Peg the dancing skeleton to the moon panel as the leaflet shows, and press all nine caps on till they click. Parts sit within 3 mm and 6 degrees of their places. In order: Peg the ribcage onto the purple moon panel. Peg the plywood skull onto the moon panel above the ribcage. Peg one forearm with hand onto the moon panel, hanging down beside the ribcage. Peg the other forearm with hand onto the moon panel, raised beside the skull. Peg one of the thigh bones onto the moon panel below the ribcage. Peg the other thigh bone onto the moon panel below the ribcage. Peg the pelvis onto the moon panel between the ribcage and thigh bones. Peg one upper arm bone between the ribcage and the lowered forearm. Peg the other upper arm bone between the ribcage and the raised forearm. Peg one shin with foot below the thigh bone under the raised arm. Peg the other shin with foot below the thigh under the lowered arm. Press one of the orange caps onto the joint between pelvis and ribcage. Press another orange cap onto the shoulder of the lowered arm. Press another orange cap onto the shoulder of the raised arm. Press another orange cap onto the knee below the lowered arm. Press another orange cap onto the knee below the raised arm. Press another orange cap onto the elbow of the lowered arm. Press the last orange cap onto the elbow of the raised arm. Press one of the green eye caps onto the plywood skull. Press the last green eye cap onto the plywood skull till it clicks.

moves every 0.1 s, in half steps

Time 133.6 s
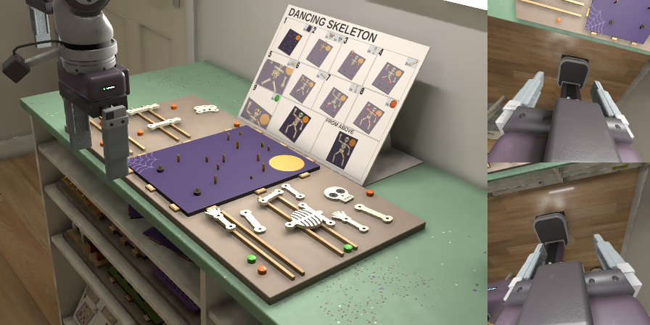C528 R455598433500600500563500423094e407495412 L416590525501600501563500422094e362500495

R499498499 L499498499
B503500500
B512498499
B525497498
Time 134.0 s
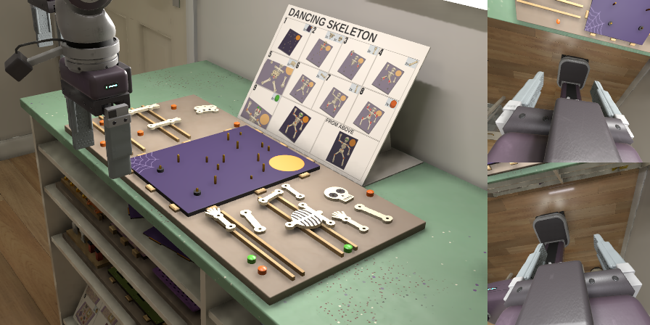C528 R456598433500600500563500423094e409495413 L416589525501600501563500422094e364500496

R504502504 B537495498
B547494497
B554492497
L501500501 B560492496
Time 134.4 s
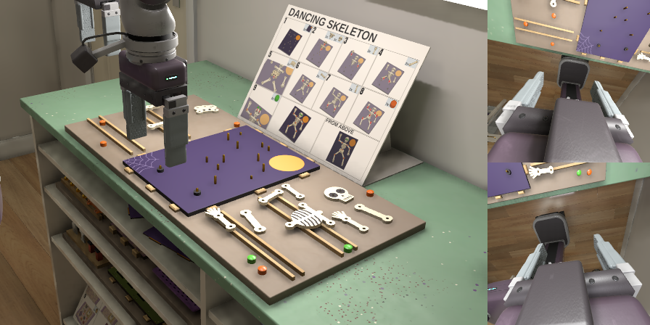C528 R476598445500600500563500422094e425495422 L437590537501600500562500422094e381500506

B563492496
B563492496
B560492496
B555492497
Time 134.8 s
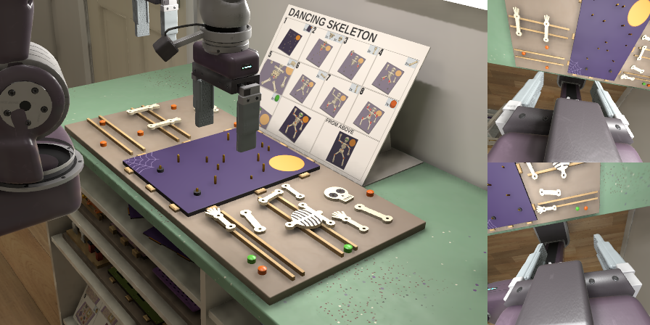C528 R499598457499600500562501421094e447495435 L461590550500600500561500421094e404500519

B548493497
B539495498
B528497498
B516498499
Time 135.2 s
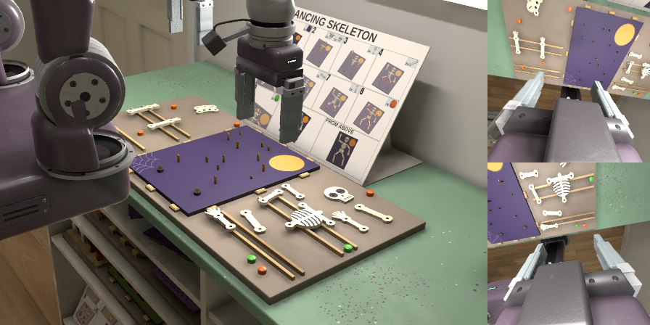C528 R512599464499600500561501421094e462495443 L475590557500600500561500421094e419499528

hold
hold
hold
hold
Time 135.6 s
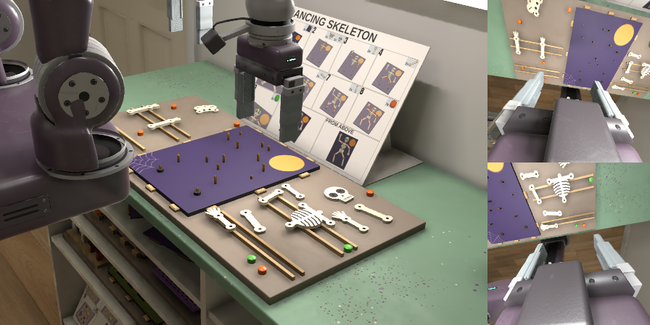C528 R511598464500600500561501421094e463495444 L475589557501600501561500421094e421500528

hold
hold
hold
hold
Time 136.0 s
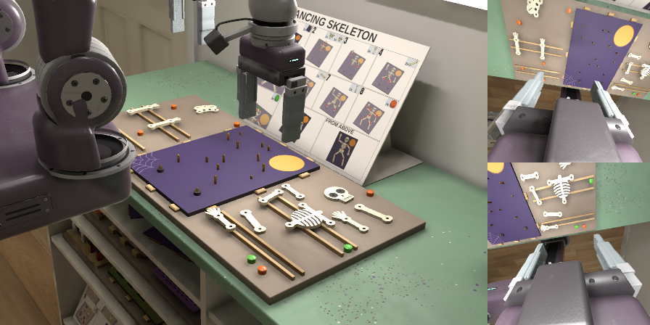C528 R512598464499600500561501421094e464495444 L475590557500600500561500421094e421500529

R513510510 L497514523500484500500
R529526524500500500476 L501532552500466500477
R550548540 L505558588500444500500
R562566549 L506580615500424500500
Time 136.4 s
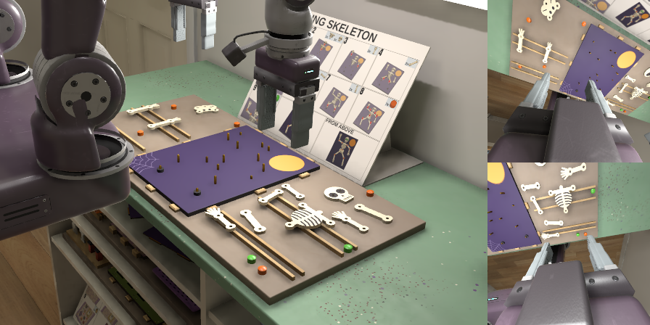C528 R518604469499600500561501421070e473498449 L476596567500600500578500437071e426504535

R560580550500500497500 L503598629500414500500
R555586544 L500606632503412500500
R539586532 L499606622503418500500
R525584520 L497602609503424500500
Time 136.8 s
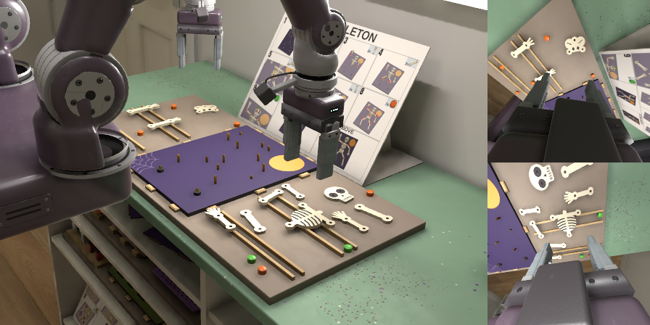C528 R530625479499600499561500421070e491509459 L477621597499600499600501500071e436521555

R513576510 L498594586503440500500
R504568504 L498582564504456499500
R500554500 L498566538503472497500
R499542499 L498552518503486497500
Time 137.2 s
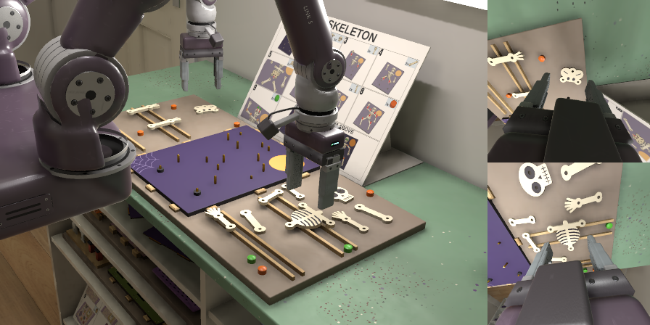C528 R531638480500600500561500421070e500519463 L476637609500600499596500529071e439538567

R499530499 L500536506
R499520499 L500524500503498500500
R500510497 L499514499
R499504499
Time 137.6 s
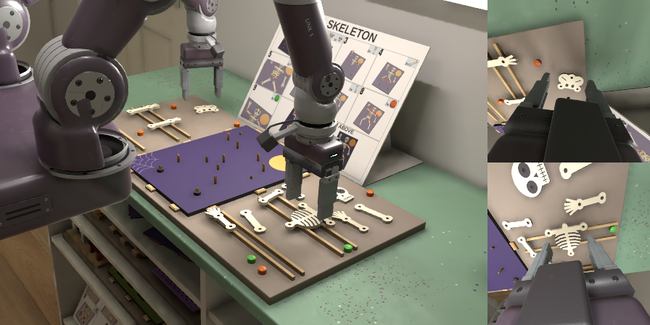C528 R531642480500600500561500421070e502522465 L476643610500600500595500531071e440542569

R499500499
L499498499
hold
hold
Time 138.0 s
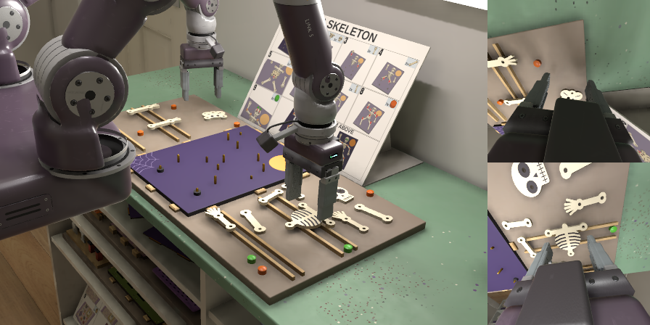C528 R531643480500600500561500421070e502523465 L476643610500600500595500531071e440542569

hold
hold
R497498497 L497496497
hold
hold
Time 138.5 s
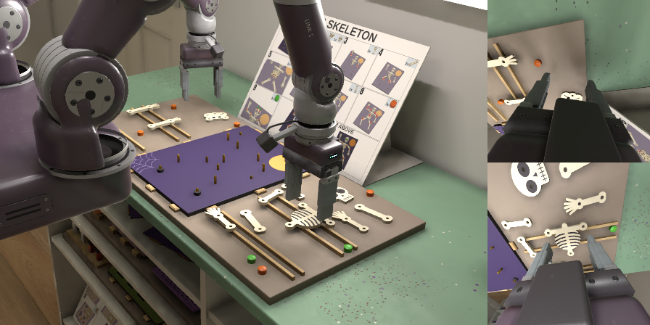C528 R531643479500600500561500421070e502522465 L476642610500600500595500531071e440542568

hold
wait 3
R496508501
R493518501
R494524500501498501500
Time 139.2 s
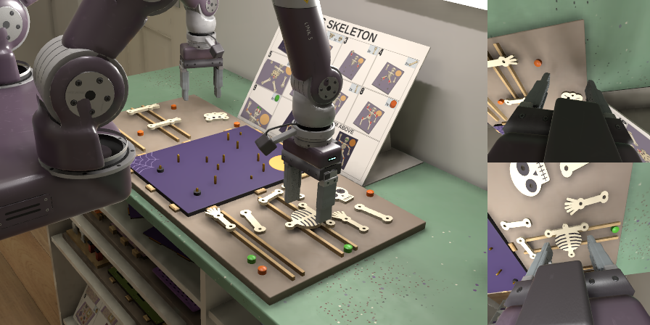C528 R531645480500600500561500421070e503524465 L476642610500600500595500531071e440542568

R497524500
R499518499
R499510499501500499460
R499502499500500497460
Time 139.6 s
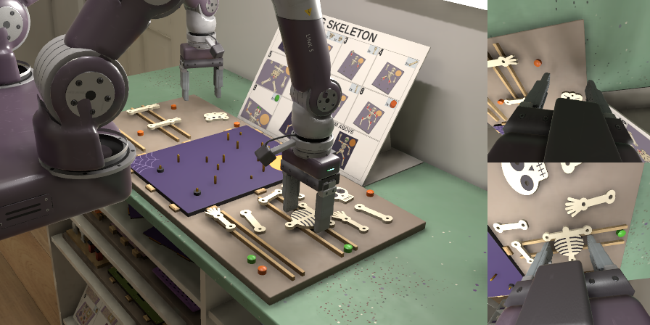C528 R530649480500600500562501421062e505527466 L476642610500600500595500531071e440542568

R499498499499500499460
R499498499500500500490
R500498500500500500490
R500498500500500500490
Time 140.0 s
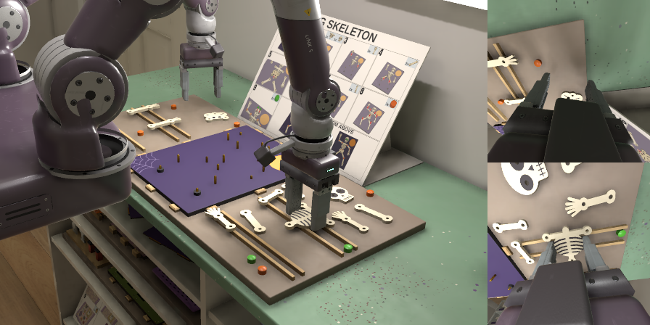C528 R530649480500600500562500421054e505527466 L476642610500600500595500531071e440542568

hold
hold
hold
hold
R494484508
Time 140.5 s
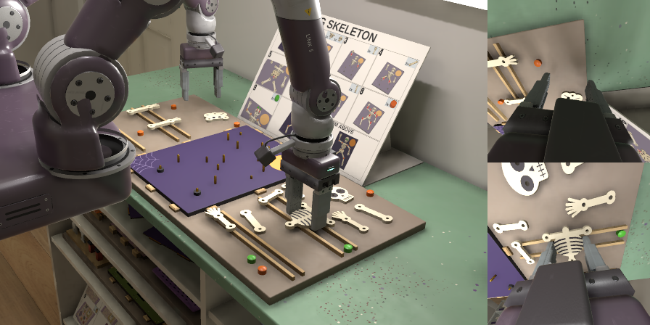C528 R530649480500600500562500421054e505527466 L476642610500600500595500531071e440542568

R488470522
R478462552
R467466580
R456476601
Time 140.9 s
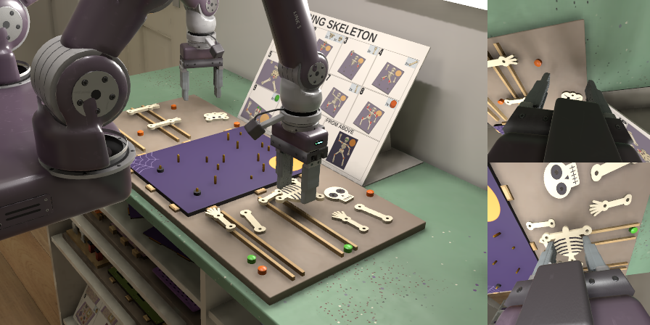C528 R525641493501600499562499421054e498523471 L476642610500600500595500531071e440542568

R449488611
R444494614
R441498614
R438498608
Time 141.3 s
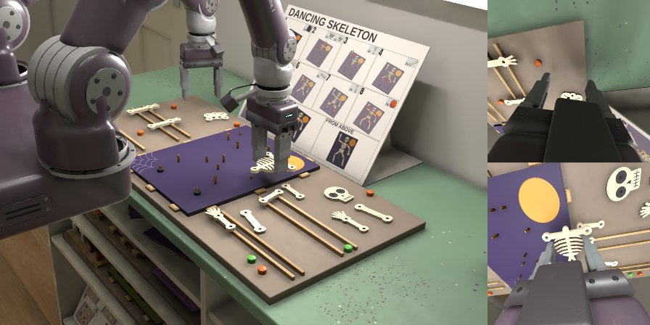C528 R513641517501600499562499421054e490524485 L476642610500600500595500531071e440542568

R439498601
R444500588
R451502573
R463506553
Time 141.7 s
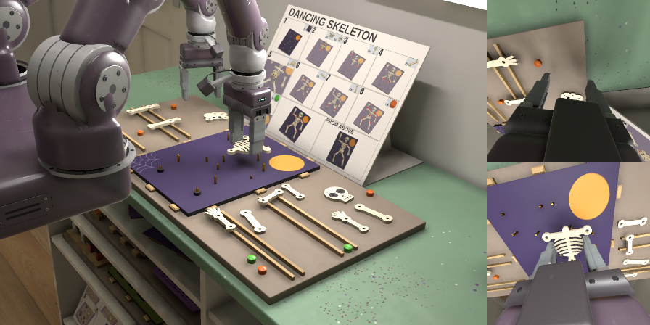C528 R502641535500600499562499421054e482529495 L476642610500600500595500531071e440542568

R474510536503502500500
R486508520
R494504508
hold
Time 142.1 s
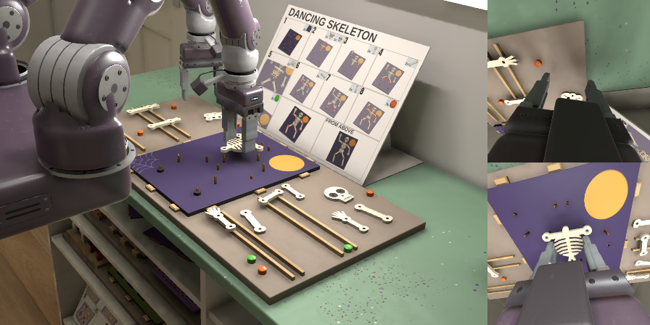C528 R500643539500600500561500421054e479531498 L476642610500600500595500531071e440542568

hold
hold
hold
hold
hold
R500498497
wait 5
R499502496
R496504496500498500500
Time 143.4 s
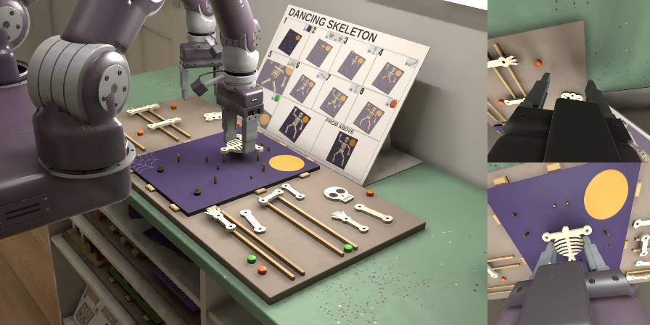C528 R500643539500600500561500421054e480531498 L476642610500600500595500531071e440542568

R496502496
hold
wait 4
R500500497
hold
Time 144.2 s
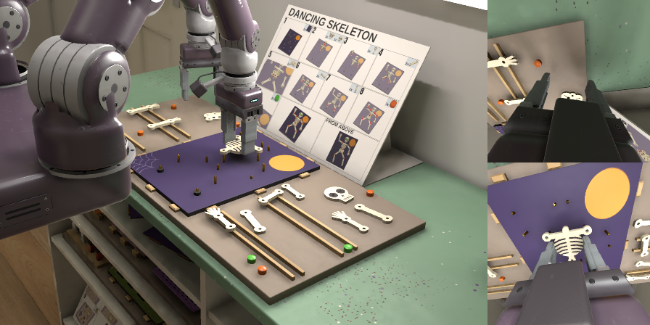C528 R499643539500600500562500421054e479532498 L476642610500600500595500531071e440542568

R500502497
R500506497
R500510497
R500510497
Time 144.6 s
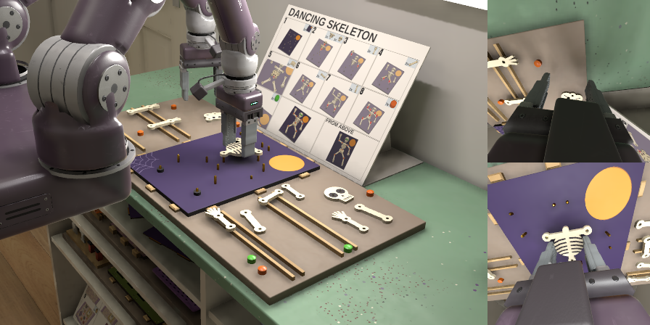C528 R499645538500600500562500421054e480533499 L476642610500600500595500531071e440542568

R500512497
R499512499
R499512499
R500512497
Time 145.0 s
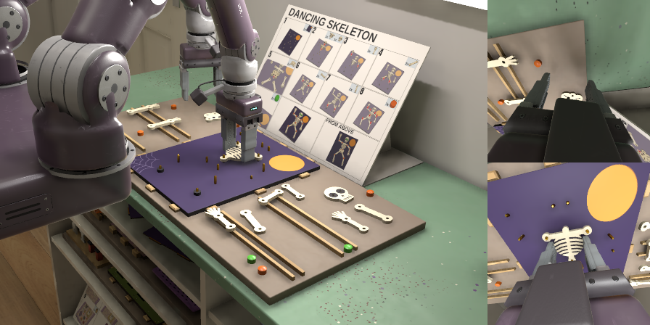C528 R499648539500600500562500421054e480535500 L476642610500600500595500531071e440542568

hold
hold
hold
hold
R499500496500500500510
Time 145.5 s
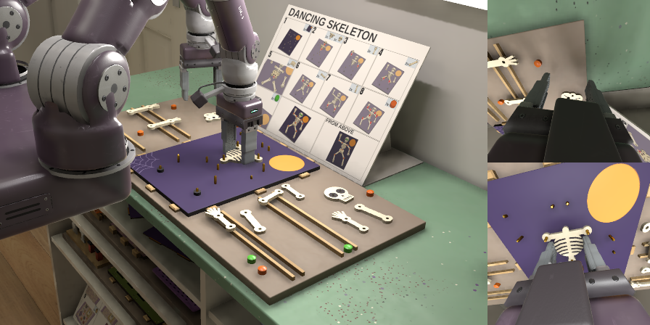C528 R499649538500600500562500421055e480535500 L476642610500600500595500531071e440542568

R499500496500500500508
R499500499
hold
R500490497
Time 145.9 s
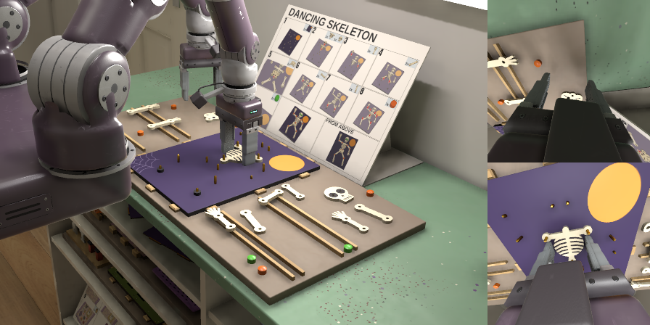C528 R499649538500600500562500421062e480536500 L476642610500600500595500531071e440542568

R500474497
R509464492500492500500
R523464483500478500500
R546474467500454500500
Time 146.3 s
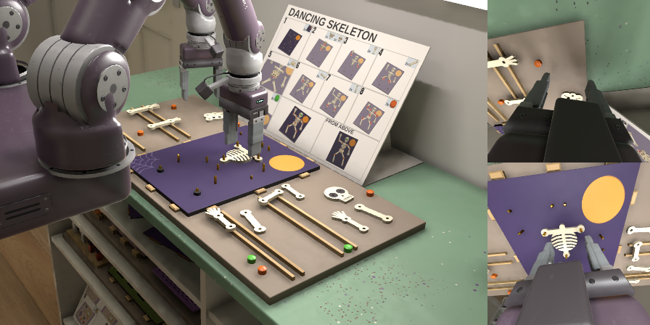C528 R503642536500600500570500429062e481531497 L476642610500600500595500531071e440542568

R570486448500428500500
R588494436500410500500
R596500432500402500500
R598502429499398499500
